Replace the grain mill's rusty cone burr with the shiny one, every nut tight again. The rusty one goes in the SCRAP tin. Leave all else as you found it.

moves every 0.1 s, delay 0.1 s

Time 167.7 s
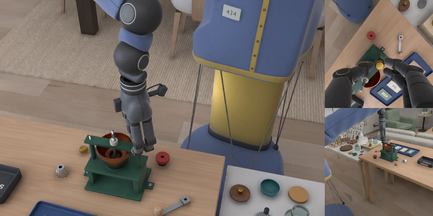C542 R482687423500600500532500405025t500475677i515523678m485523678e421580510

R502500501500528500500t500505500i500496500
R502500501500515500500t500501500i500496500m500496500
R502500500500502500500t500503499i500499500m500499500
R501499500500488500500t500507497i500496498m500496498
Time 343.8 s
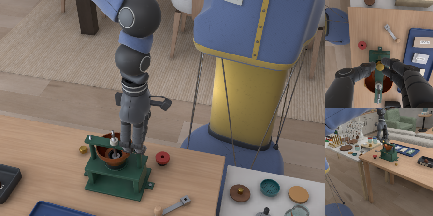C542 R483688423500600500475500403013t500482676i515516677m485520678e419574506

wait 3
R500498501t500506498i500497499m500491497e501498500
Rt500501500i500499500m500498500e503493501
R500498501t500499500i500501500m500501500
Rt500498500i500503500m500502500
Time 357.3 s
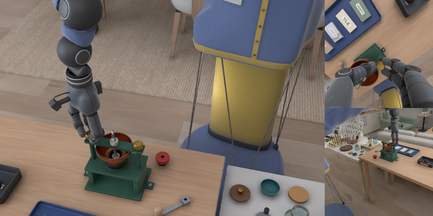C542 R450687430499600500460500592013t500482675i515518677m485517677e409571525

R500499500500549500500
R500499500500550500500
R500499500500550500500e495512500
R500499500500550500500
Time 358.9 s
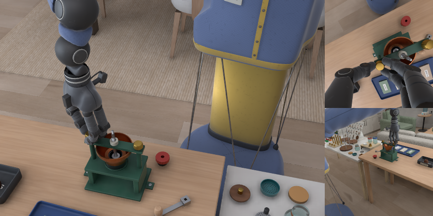C542 R449688431500600500562500421013t500481675i515517677m485516677e404581527

R503498501500546500500e498507499
R503499501500546500500e502494500
R503499501500547500500e503493499
R504498500500546500500
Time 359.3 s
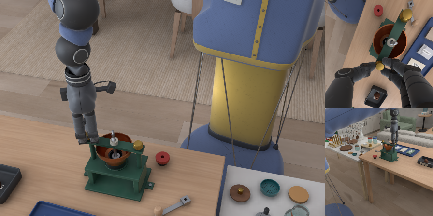C542 R449688431500600500497500400013t500481675i515517677m485516677e404580527

R503499500500539500500e502497499
R503499500500530500500e508483499
R503498500500517501500
R502498500500506500500
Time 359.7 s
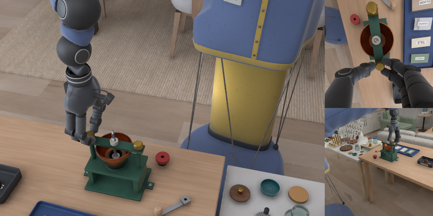C542 R450688431500600500455500411013t500481675i515517677m485516677e406577527

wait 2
Rt500505499i500496499m500496499
Rt500501500i500499500m500499500
Rt500499500i500501500m500501500
R502498500500497500500t500498500i500503500m500503500e501498499
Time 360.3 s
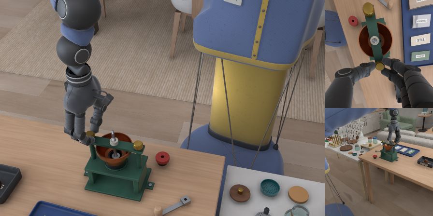C542 R450688431500600500452500412015t500480676i515518677m485517678e406576527

R502498500500488500500t500497500i500503500m500503500e501496500
R502498501500477500500
R501498501500465500500
R500498501500457500500t500501499m500500499e503493501
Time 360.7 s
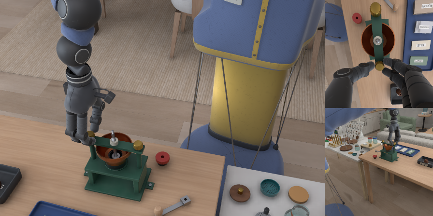C542 R450688431500600500469500405021t500477676i515520677m485520678e407574526

R499498500499453500500
R500498500500453500500t500499500i500501500m500502500
R500498500500453500500t500499500e504492499
R500499500500453500500
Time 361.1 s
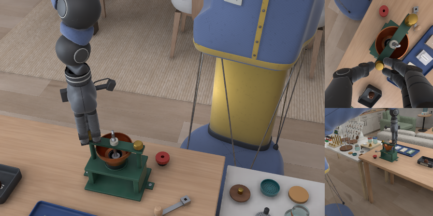C542 R449687431500600500543500410021t500477676i515521677m485521677e409570527

R500498500500452500500i500501500m500502500e505491499
R500499500500452500500t500499501
R501498499499451500500i500501501m500501501e506491499
R501499499500451500500t500499501m500501501
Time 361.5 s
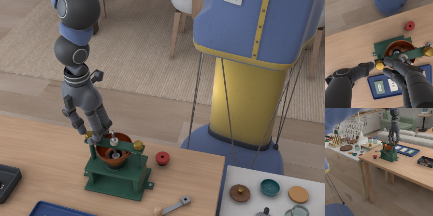C542 R448687431500600500592500461024t500476676i515522678m485523677e411565527

R502498499500451500500i500501500
R502498499499451500500e506490498
R502498499499450500500
R502498500500450500500
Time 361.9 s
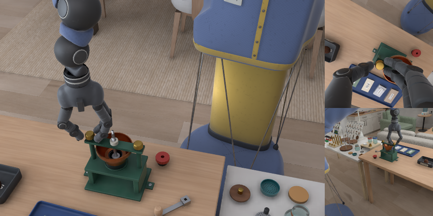C542 R449687430500600500594500534025t500475677i515523678m485523678e414560526

R502498500500451500500e509490496
R502498499500451500500
R502498500499451500500e510489497
R503498500499451500500
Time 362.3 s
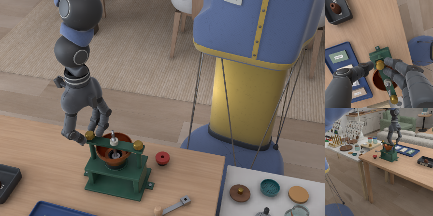C542 R449687429500600501554499584025t500475677i515523678m485523678e418556525

R503498501500450500500
R502498501500450500500e510489496
R502499500500451500500
R503498501499451500500e511488497
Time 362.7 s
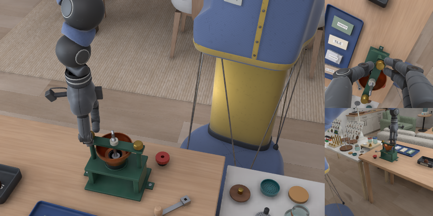C542 R450687429500600500483500598025t500475677i515523678m485523678e422550524

R503498502499451500500
R503498502500450500500
R502499502500452500500
R501498502500453500500e505495498
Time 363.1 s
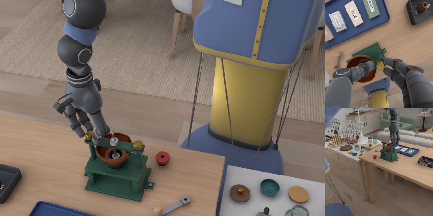C542 R450687430500600500420500560025t500475677i515523678m485523678e427544523

R502498502500453500500e501500499
R501499502500456500500t500505500i500496501m500494500e496505500
R501500501500464500500e488513501
R501499501500474500500t500505500i500495500m500494500e483518502
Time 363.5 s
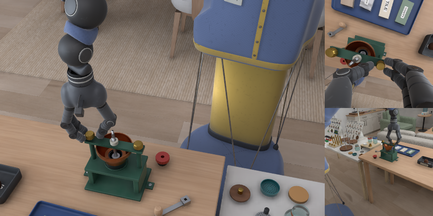C542 R450687430500600500400500496024t500476677i515523678m485523678e429543523

R501499501500486500500t500501499i500499499m500499499e485517501
R502499500500498500500t500504498i500497498m500497498e487517500
R502499500500512500500t500507497i500495498m500495498e486518501
R502498500500525500500t500507497m500494498
